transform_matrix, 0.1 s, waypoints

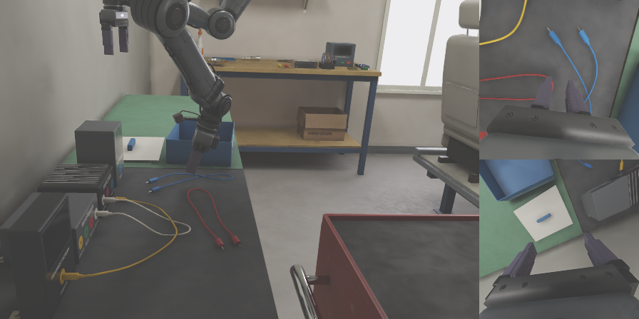R 515 3 375, 0 0 -100, 0 100 0, 94. L 202 185 70, 32 9 -94, 27 -96 0, 29. Base. Camera -149 1301 511, 17 -93 -33, -98 -20 4
right matrix: -1.000 0.000 0.001 0.515 0.000 1.000 0.000 0.003 -0.001 0.000 -1.000 0.375; gripper: 0.094
left matrix: 0.907 0.274 0.319 0.202 0.258 -0.962 0.092 0.185 0.332 -0.001 -0.943 0.070; gripper: 0.029
base: 0.000 0.000 0.000

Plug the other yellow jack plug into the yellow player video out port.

right matrix: -1.000 0.000 0.000 0.515 0.000 1.000 0.000 0.003 0.000 0.000 -1.000 0.375
left matrix: 0.904 0.242 0.351 0.247 0.226 -0.970 0.088 0.238 0.362 -0.001 -0.932 0.077; gripper: 0.032
